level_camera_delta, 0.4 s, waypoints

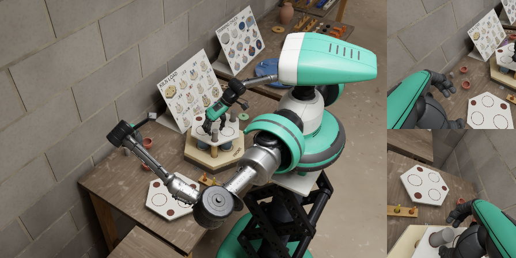R 86 1098 1161, 0 100 0, -90 0 -43, 42, tips 15 18 125, 24 76 126, 6 75 125, -10 41 64, -21 39 59. L -186 879 852, 31 94 13, 43 -2 -90, 48, tips 15 -16 124, 24 -78 125, 6 -79 125, -10 -40 66, -21 -39 60. Base. Camera 1322, -1 68 73, 100 1 0

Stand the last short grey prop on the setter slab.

R529450547495506499499t500500500i499499500m500500500r500499501l500500501 L454544605496494507508t500504500i500496500m500496500r500499499l500500500
